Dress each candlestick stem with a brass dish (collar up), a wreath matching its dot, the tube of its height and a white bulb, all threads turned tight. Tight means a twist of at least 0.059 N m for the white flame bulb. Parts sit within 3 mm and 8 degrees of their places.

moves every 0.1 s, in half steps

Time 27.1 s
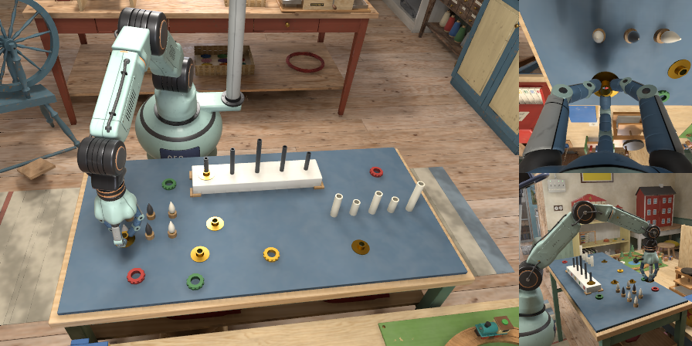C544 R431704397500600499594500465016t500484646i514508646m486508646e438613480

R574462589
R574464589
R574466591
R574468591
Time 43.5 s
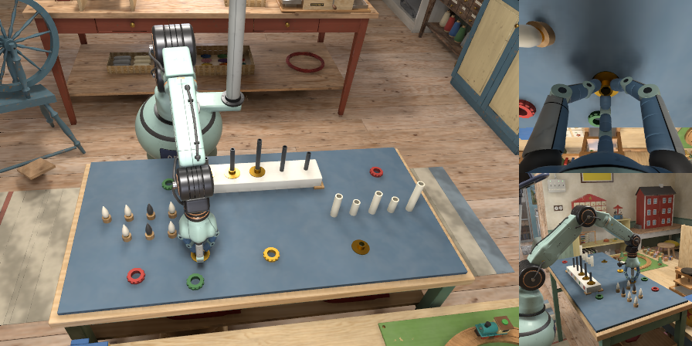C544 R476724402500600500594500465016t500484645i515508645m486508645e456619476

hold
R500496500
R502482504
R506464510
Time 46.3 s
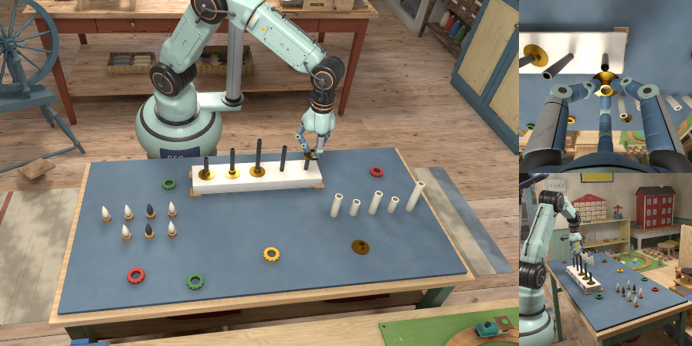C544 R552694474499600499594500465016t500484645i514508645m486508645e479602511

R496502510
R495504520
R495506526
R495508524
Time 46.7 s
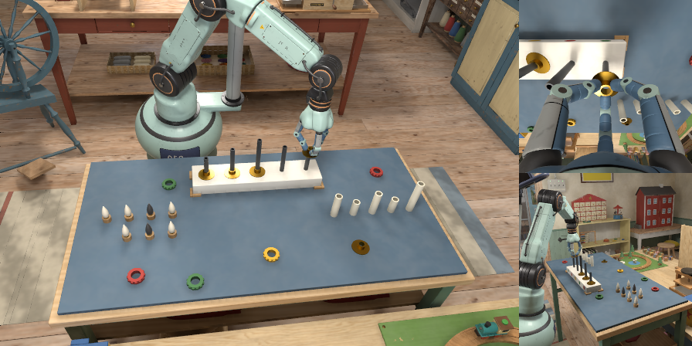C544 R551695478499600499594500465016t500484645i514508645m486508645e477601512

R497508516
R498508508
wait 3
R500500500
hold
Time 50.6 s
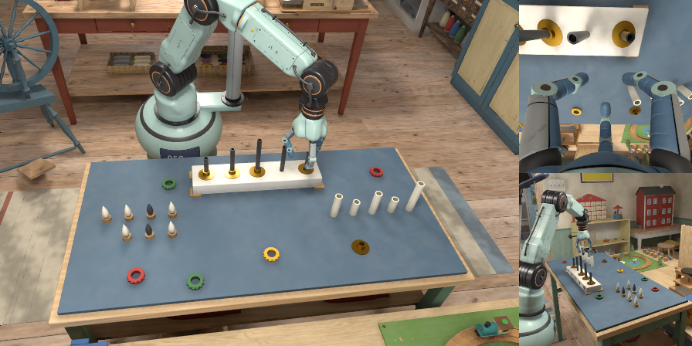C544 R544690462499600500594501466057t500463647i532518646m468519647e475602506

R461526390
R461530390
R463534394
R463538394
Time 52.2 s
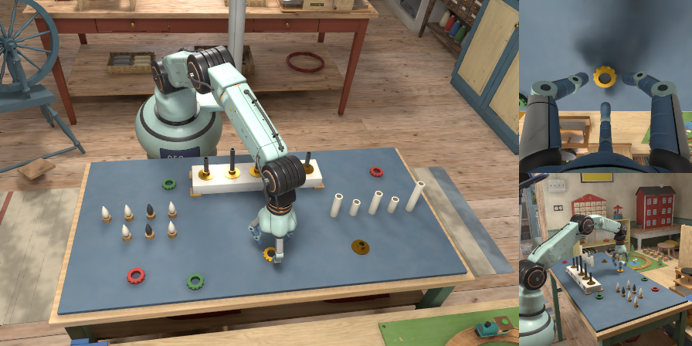C544 R523717404499600500594501465058t500463647i532518646m468519647e479633475

R498534500
R500530500t500506500i495497500m505497500
R500526500t500512500i490494500m510494500
R500518500t500512500i490494500m510494500
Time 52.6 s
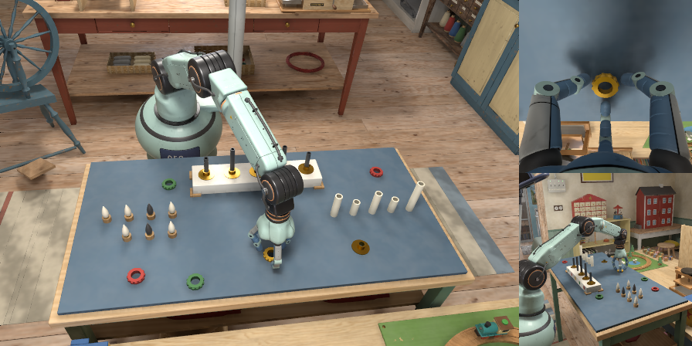C544 R523724404499600500594501465048t500469647i528516647m472516647e479635474

R500508500t500502499i497499499m503498499
Rt500505498i493496497m507496497
Rt500509496i488493495m512493495
Rt500511496i487492495m513492495
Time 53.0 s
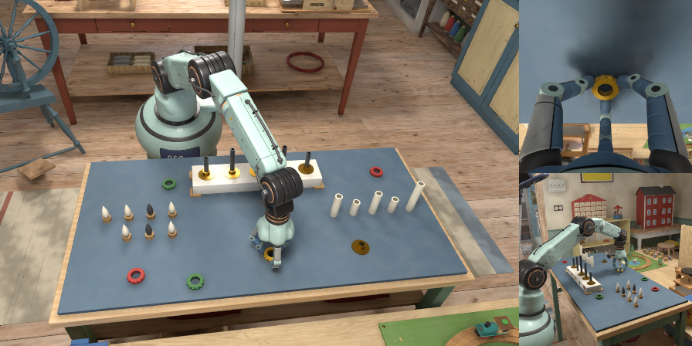C544 R523725404499600500594501465038t500473646i523514646m476514646e479636474

Rm512493495
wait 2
R500482502
R498462510
R494442534
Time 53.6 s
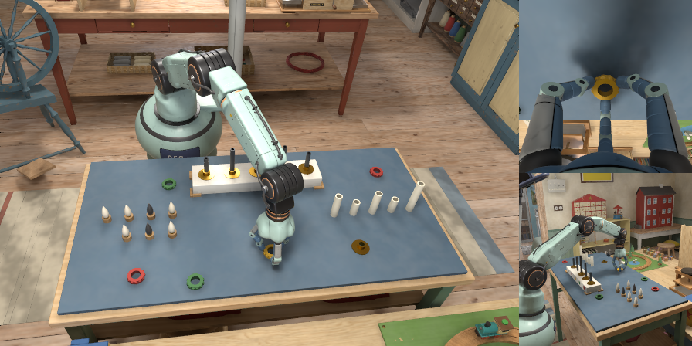C544 R523721405499600500594501465037t500474646i523513646m477513646e479633475

R491428558
R488426579
R486430591500500500500
R484436597
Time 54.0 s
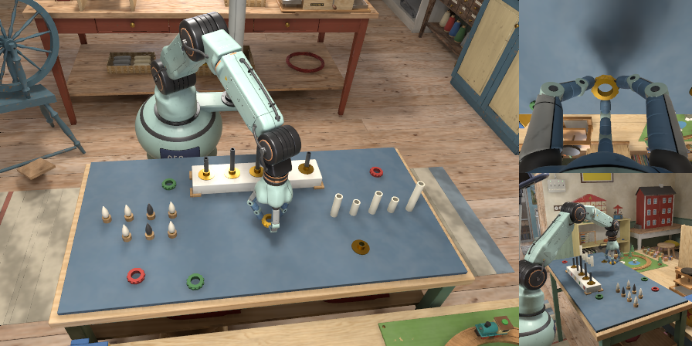C544 R520706421500600499594500465037t500474646i523513646m477513646e472614488

R485438603
R485440605
R483440605
R485442603i489492495
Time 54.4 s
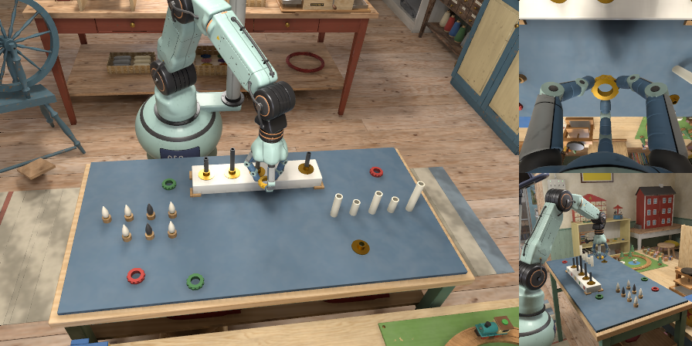C544 R517692443500600499594500465037t500474646i523513646m477513646e463598505

R485442603
R485442603
R485448599
R488464583
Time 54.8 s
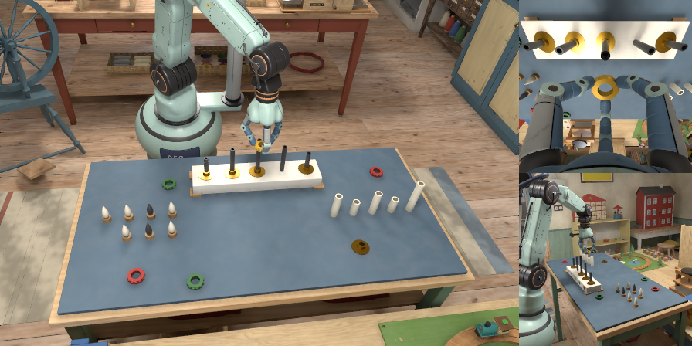C544 R513680466500600499594500465037t500474646i523513646m477513646e451590521

R493486560
R497516532
R499542512
R500554502502500500500
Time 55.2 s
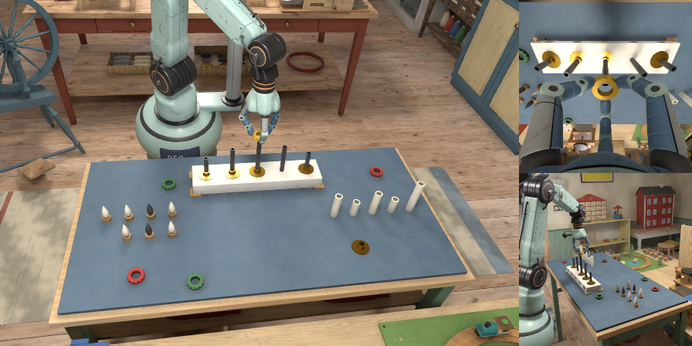C544 R512683474500600499594500465037t500474646i523513646m477513646e448588524

R502560500i489492495m511492495
R500572498
R500578498
R500576500
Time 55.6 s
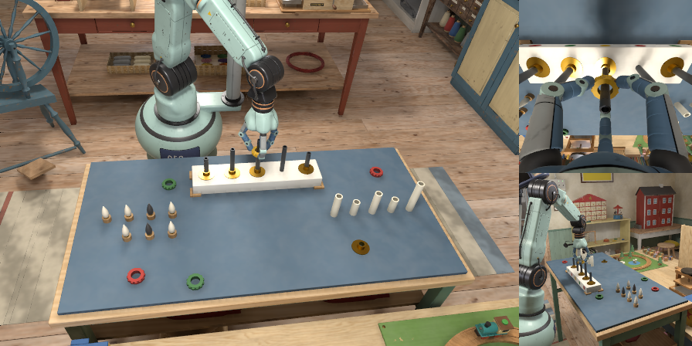C544 R512698474500600500594500465037t500474646i523513646m477513646e453590519

R500566500
R500544500
R500524500
R500508500
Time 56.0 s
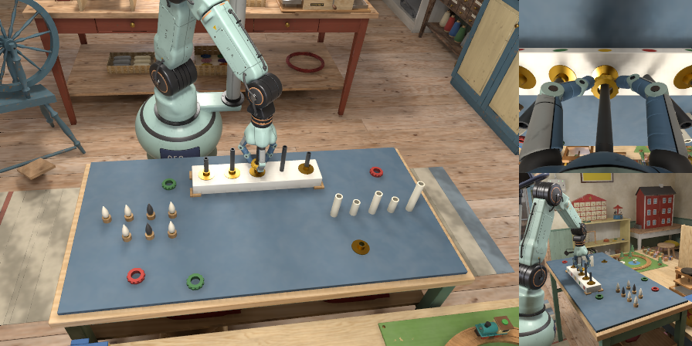C544 R512709474500600500594500465037t500474646i523513646m477513646e457592515

hold
hold
R500500500
Rt500508498i492493497m508494497
R500500500500498500500t500503499i497498499m503498499
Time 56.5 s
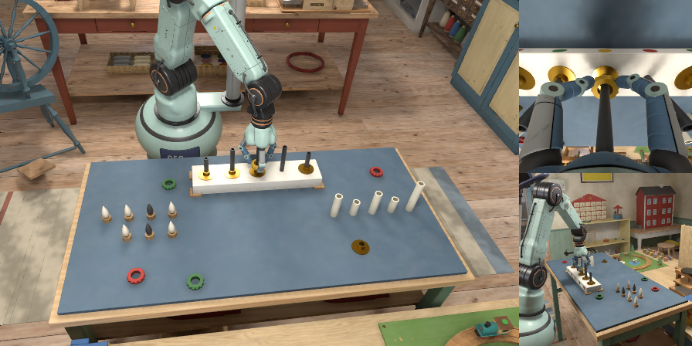C544 R512709474500600500594500465037t500473646i523513646m477513646e457592515

Rt500499500i501501500m499501500
R500500500500498500500t500497500i503502500m497502500
Rt500495500i504502500m496502500
Rt500491500i508504500m492504500
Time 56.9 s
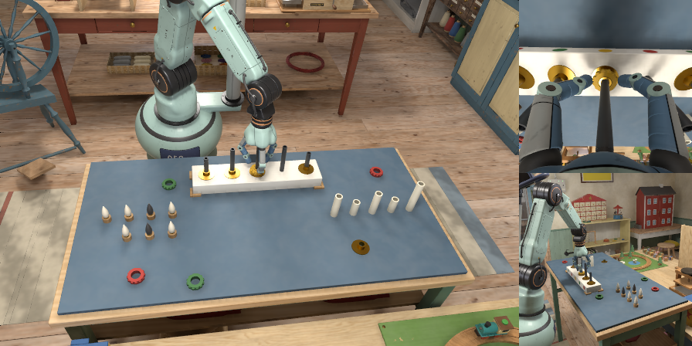C544 R512709474500600500594500466045t500469646i526515646m474515646e457592515

Rt500493500i506504500m494504500
hold
R500496500m498501500
R500476502
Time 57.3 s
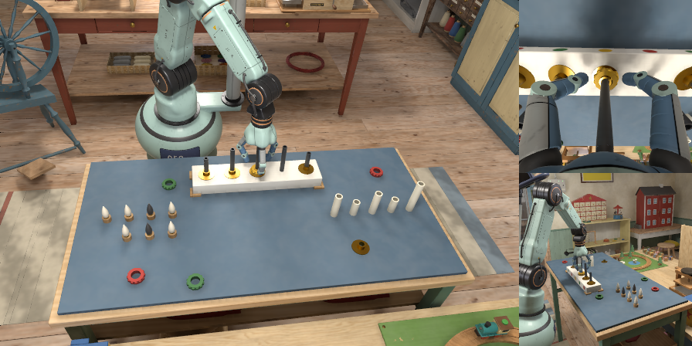C544 R512708474500600500594500466057t500463646i532518646m468518646e457592516

R500454502i501500501m500500501
R498434500
R498422500
R500416500
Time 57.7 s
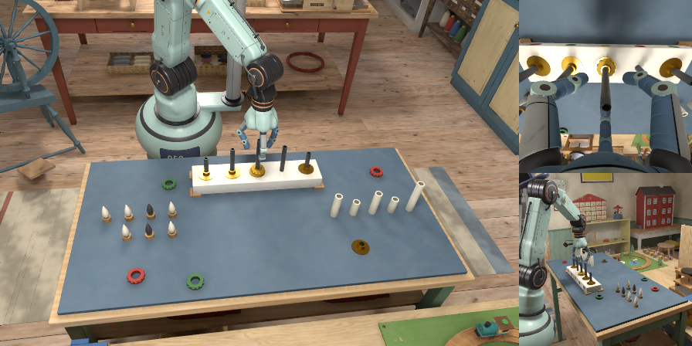C544 R512693474500600500594500466058t500463646i533518647m468518647e452590521

R498416498
R487424487
R474436467
R453460440
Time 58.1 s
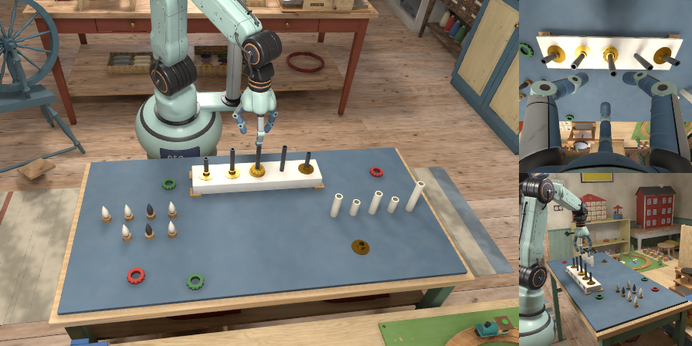C544 R508677469500600500594500466058t500463646i533518647m468518647e446588525

R436484419
R428502409
R426514407
R426522409
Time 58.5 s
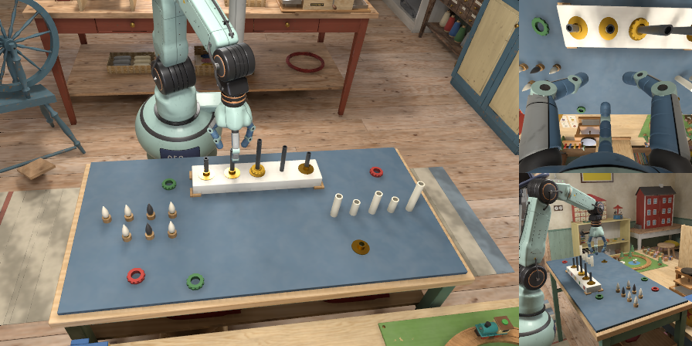C544 R492678449500600501594500466058t500463646i533518647m468518647e447589521

R428524409
R428528409
R428532409
R428534411
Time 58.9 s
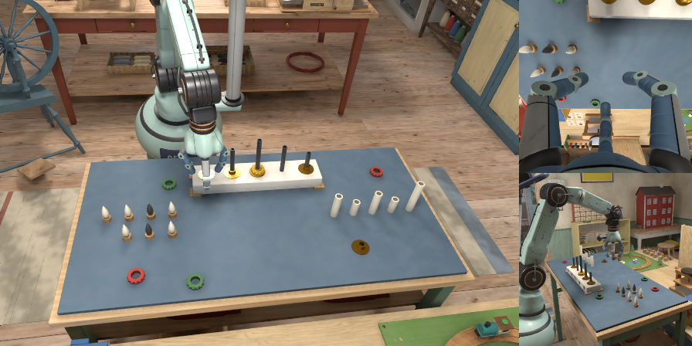C544 R478683432501600501594500466058t500463646i533518647m468518647e449594509

R430536411498502502500
R430540411
R430542411
R430546411498500500500
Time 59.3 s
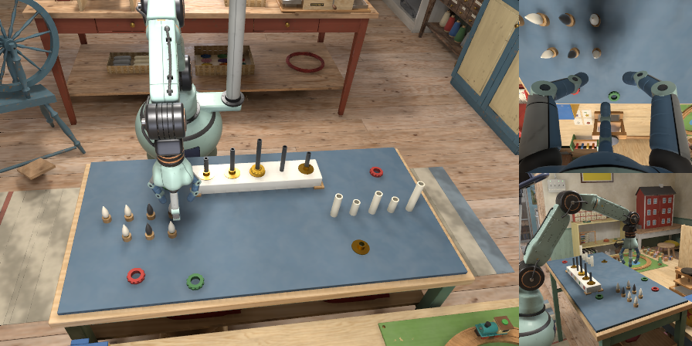C544 R462691412500600501594500465058t500463646i533518647m468518647e448602494

R430548413
R432552415
R434558417
R440568425
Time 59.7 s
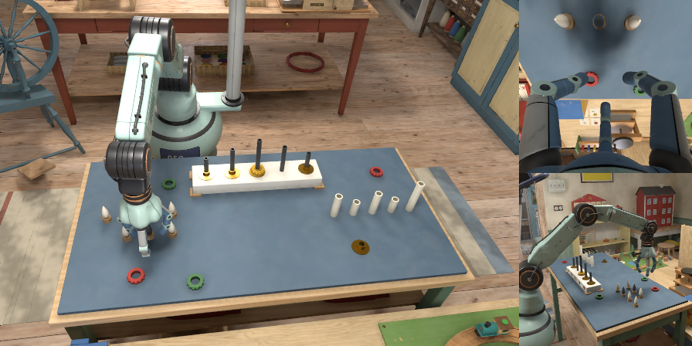C544 R445704392501600501594500465058t500463646i533518647m468518647e443616477

R449572434
R466564456
R485550479
R496530492498502500500
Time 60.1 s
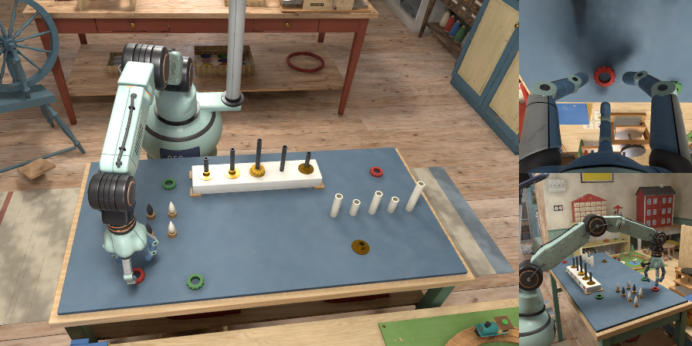C544 R439715384500600501594500465058t500463646i533518647m468518647e440629467

hold
hold
hold
R500514500
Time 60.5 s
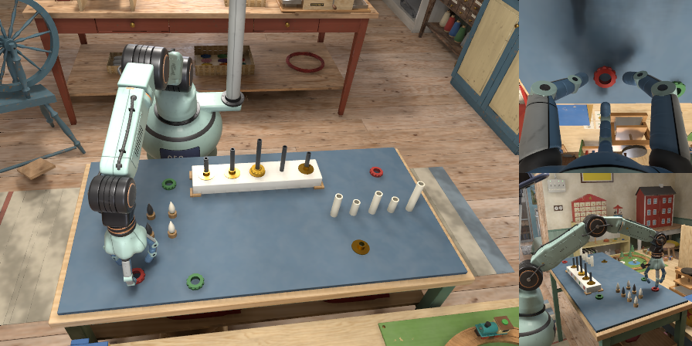C544 R439717383501600500594499465058t500463646i533518647m468518647e440629467

R500530500
R500536500
R502530500t500505500i494497500m506497500
R500524500t500511500i489494500m511494500
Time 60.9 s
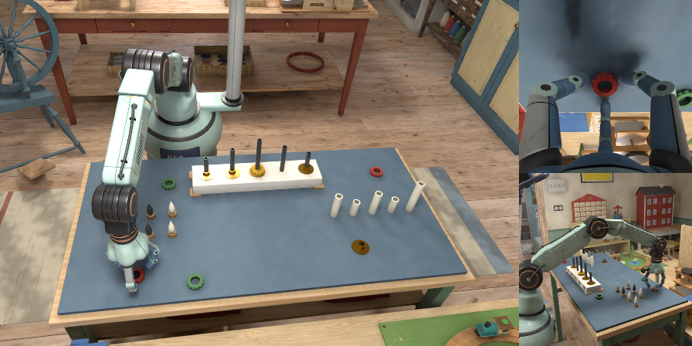C544 R439724383501600500594500465052t500466646i530517647m471517647e440632466

R500518500t500511501i489494500
Rt500502500i496498499m503498499
Rt500505498i492496497m507496497
Rt500509496i488493494m512493494
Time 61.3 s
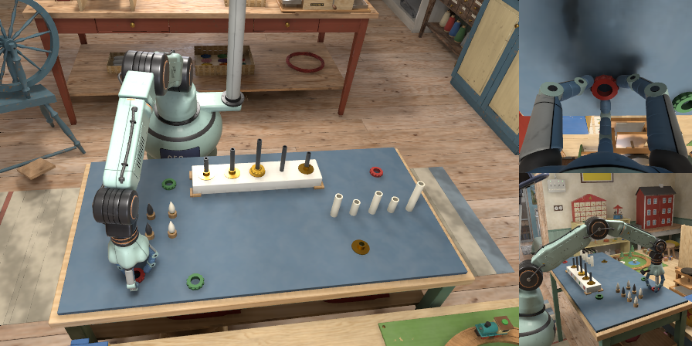C544 R439725383501600500594500465039t500472647i524513647m477514646e440632465

Rt500511496i487492494m514492494
hold
Ri488493495
Rm512493495
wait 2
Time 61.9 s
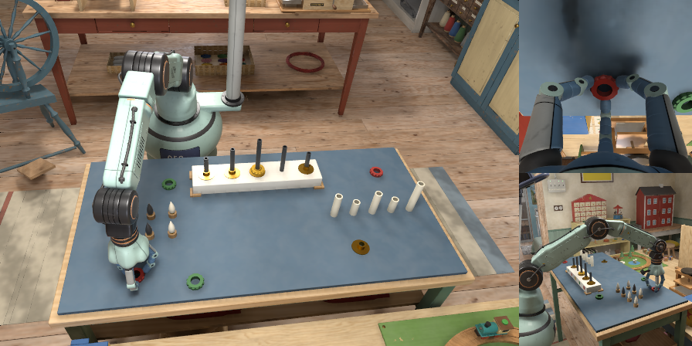C544 R439725383501600500594500465036t500473646i523512646m478513646e440632465

R500482504
R503462512
R510444540
R517436567m511492495
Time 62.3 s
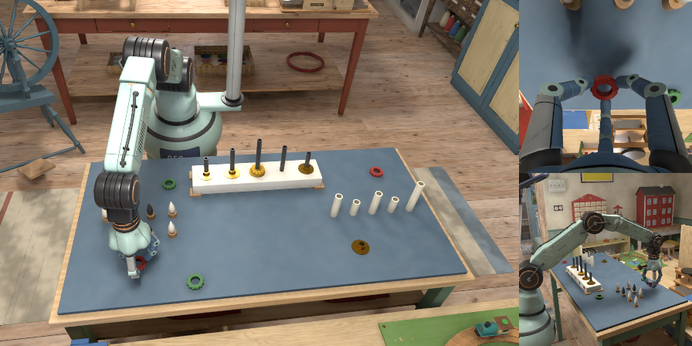C544 R440716389501600500594499465036t500473646i523512646m478513646e441625469

R522438591500500502500
R529446603
R533454607
R535458611
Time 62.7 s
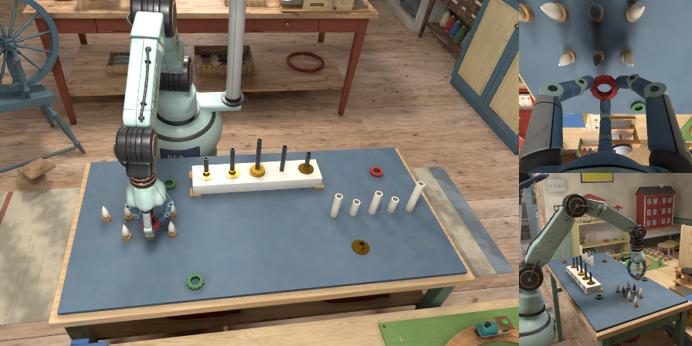C544 R446705412500600499594500465036t500473646i522513646m478513646e443606488

R537462612
R539464612
R543466610
R547468610
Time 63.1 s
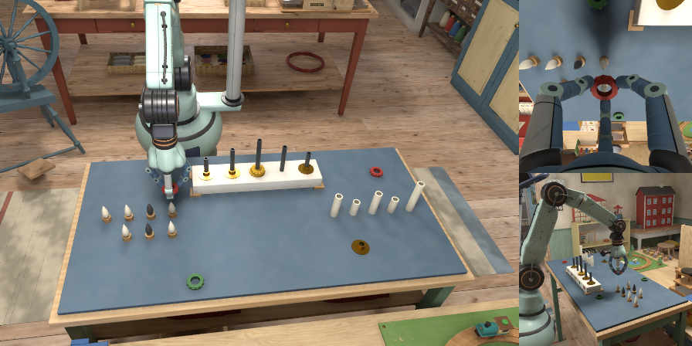C544 R454698433499600499594500465036t500473646i522513646m478513646e444593510

R551472610
R553474606
R559478603
R561488597t500511496i489493496
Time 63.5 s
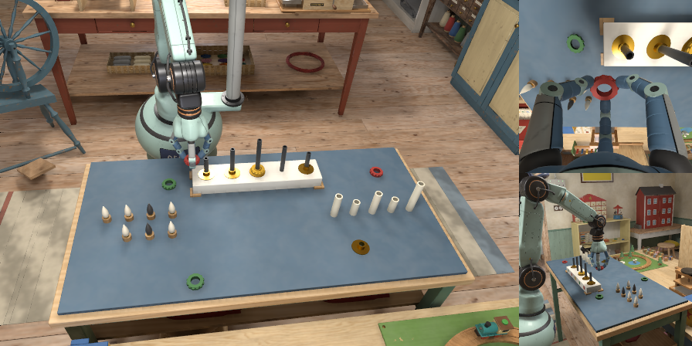C544 R467692459499600499594500465036t500473646i522513646m478513646e442587529

R551508574
R536530546
R519542521
R508548506
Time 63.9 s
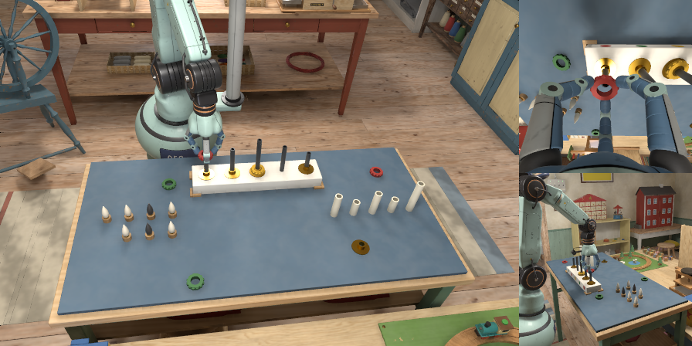C544 R474698468499600499594501465036t500473646i523512646m478513646e440586533

R502554500
R500556500
R500542500i489492495m511491496
R500522500
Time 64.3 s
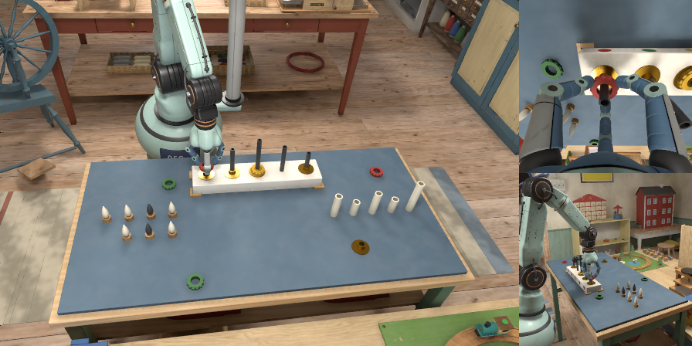C544 R474709468499600500594501465036t500473646i523512646m478512646e443588526

R500508500
hold
R500500500
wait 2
R500504500
R500508500
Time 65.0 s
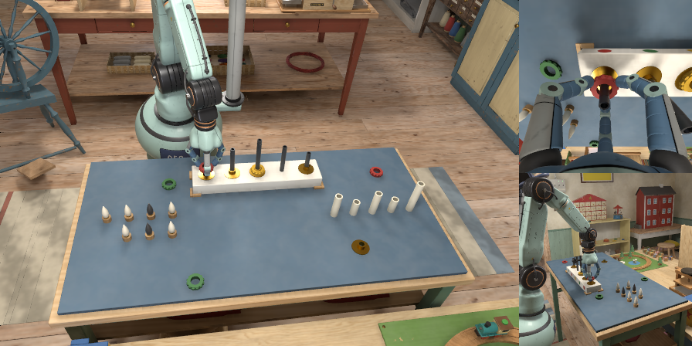C544 R474709468500600500594500465036t500472646i523512646m478512646e444588525

R500510500
R500510500
R500510500
R498510500
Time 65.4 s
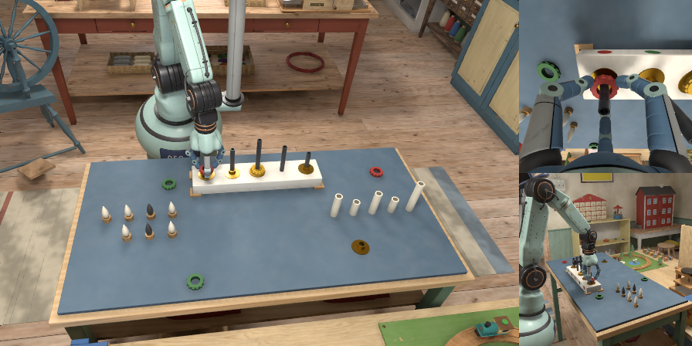C544 R474712468500600500594500465036t500472646i523512646m478512646e445588523

R498510500
R500508500
R502508500
R500508500t500508497i492494497m508493496
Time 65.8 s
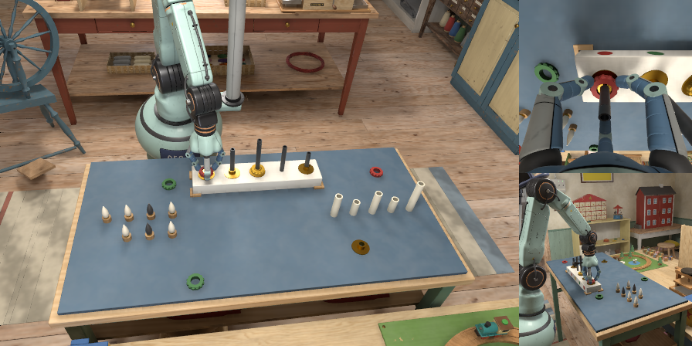C544 R474714468500600500594500465036t500472646i523512646m478512646e445589522

R500506500500498500500t500503499i497498499m503498499
R500502500500496500500t500499500i501501500m499501500
Rt500497500i503502500m497502500
Rt500495500i504502500m496502500
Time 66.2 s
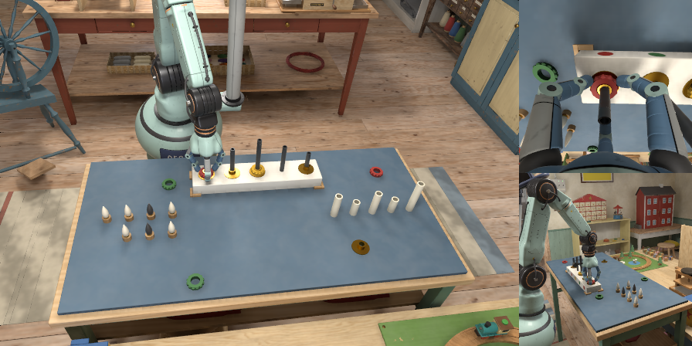C544 R474714468500600500594500466041t500470646i524513646m476514647e445589521

Rt500492500i507504500m492505500
Rt500496500m494504500
hold
R500498500
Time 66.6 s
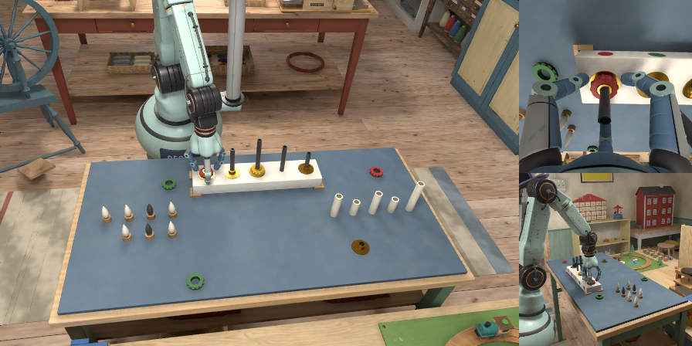C544 R474714468500600500594500466054t500464646i530517646m470517647e445589521

R500480500i500501500
R500460500
R500440500
R498428500t500498500i501501500m499501500
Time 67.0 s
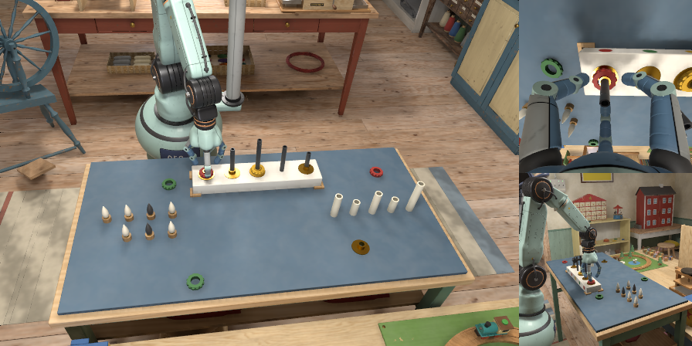C544 R474706468500600500594500466055t500465646i531518646m469518647e443587527

R492430500500498500500
R482442499500496500500
R456474494502494500500
R431510489502492500500
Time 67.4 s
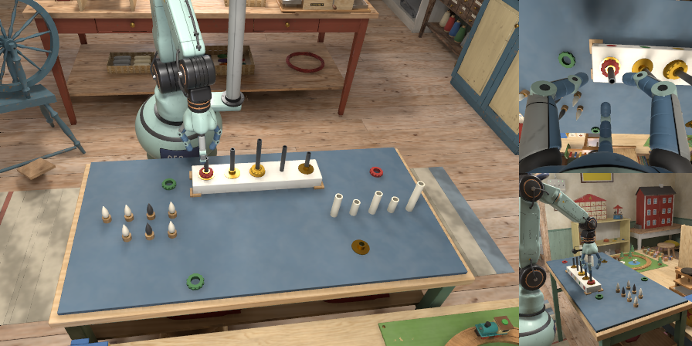C544 R469694468500600500595500469058t500463646i532518646m468519647e439586535

R417538488500490500500
R413556488500488502500
R421570488500488502500
R437574489498490502500
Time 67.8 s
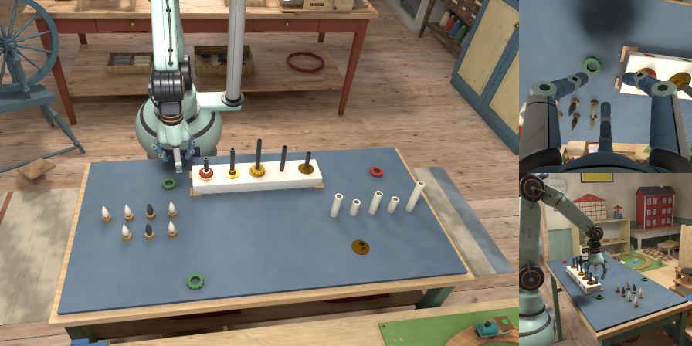C544 R451706465501600501597499477058t500463646i532518646m468519647e442587530

R460564494498492502500
R482546499
R494524500500498502500
R498508500
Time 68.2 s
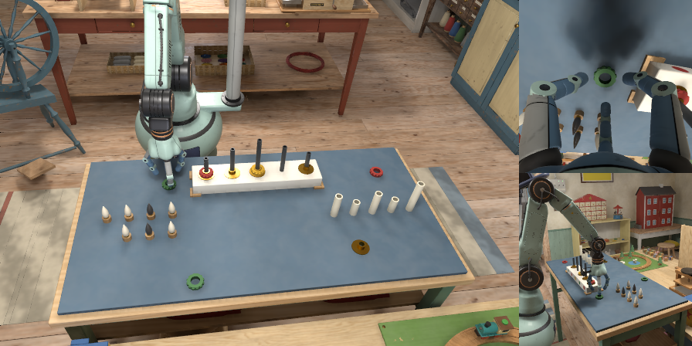C544 R445716464500600500598500481058t500463646i532518646m468519647e442588522

hold
hold
R500514500
R500530500
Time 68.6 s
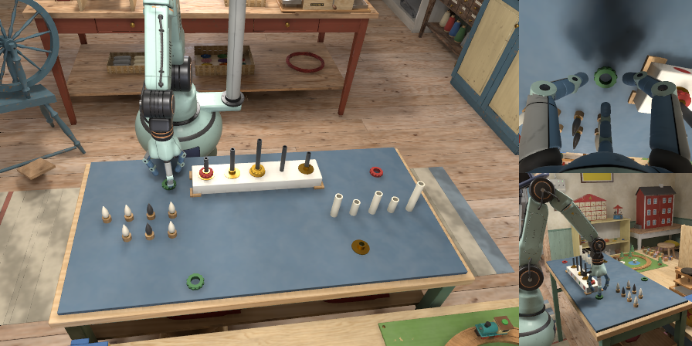C544 R445717464500600500598500481058t500463646i532518646m468519647e442589521

R500534500
R500530500t500505500i495497500m505497500
R500524500t500511500i490494500m510494500
R500516500t500511500i490494500m510494500
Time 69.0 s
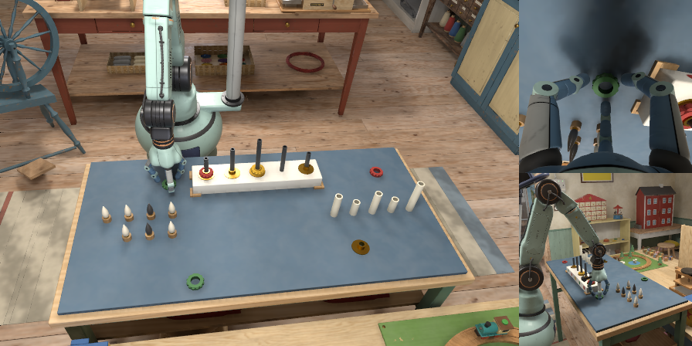C544 R445724464500600500598500481049t500468646i528516647m472516647e443591515

R500510500t500501500i498499499m502498499
Rt500504499i494496498m506496498
Rt500508497i489494496m511494496
R500500500t500511496i486492494m514492494
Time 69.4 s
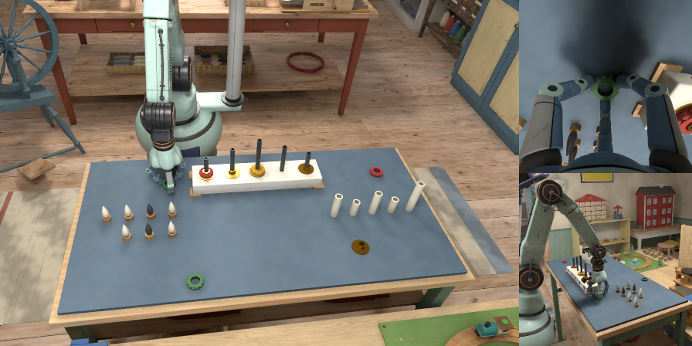C544 R445725464500600500598500481037t500473646i523513646m477513646e443591514

Ri487493495m513493495
hold
hold
R500482500
R502460500
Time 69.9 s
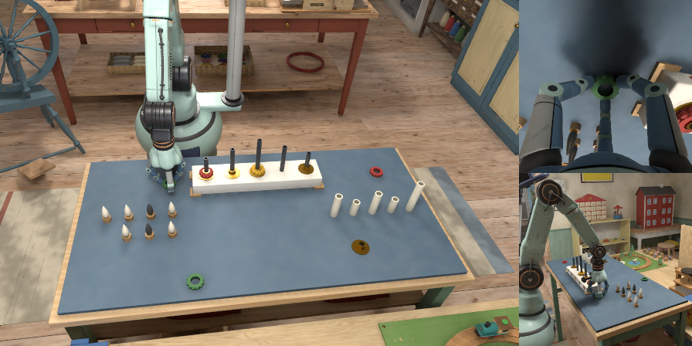C544 R445724464500600500598500481037t500473646i523513646m478512646e443591516

R510436504500502498500
R524418505500506498500
R546410508500508500500
R566414509500508500500
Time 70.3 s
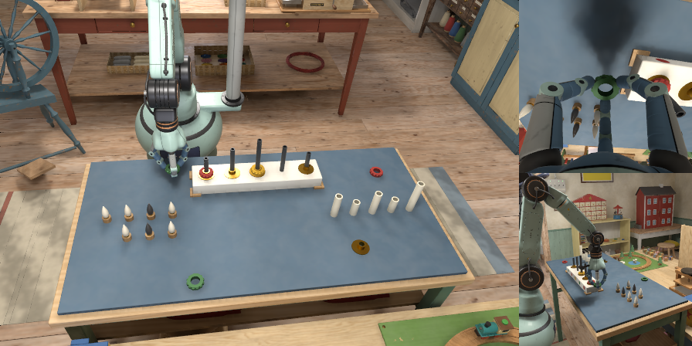C544 R451707465500600500597500478037t500473646i523513646m478512646e442587530

R581422510500508498500
R591430514502508498500
R597438514502508498500
R603446513502508498500
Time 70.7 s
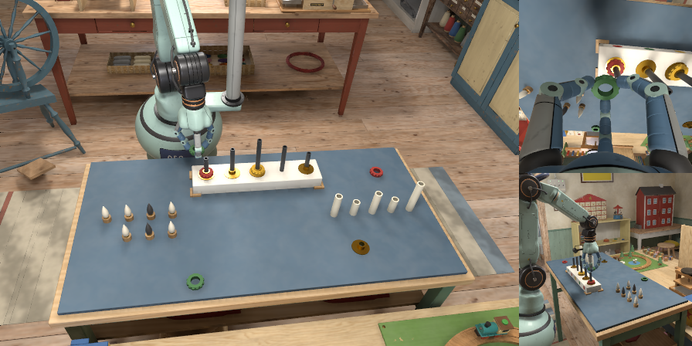C544 R470691468500600499596500471037t500473646i523513646m478512646e438586537

R601460515502508498500
R597472514502508498500
R574500509502506498500
R550528506500504498500
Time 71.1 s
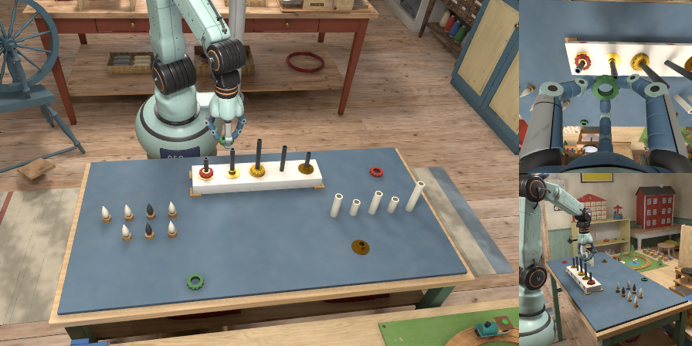C544 R488684470500600500594500466037t500473646i523513646m478512646e439586532

R524542503500502498500
R508548502
R500556498
R500566498i487493494m513495495
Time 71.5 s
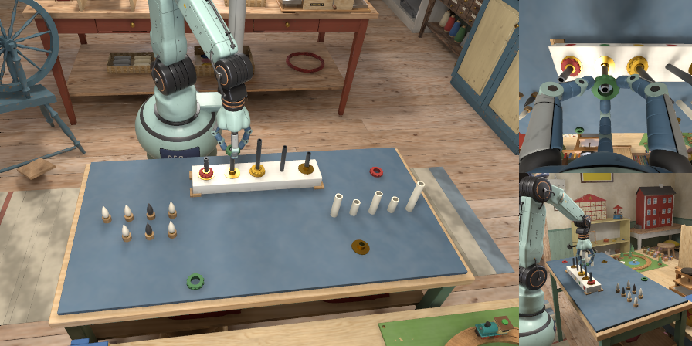C544 R493696471501600500594499465037t500473646i523513646m478512646e443587527

R500566500
R500562500
R500542500
R500520500
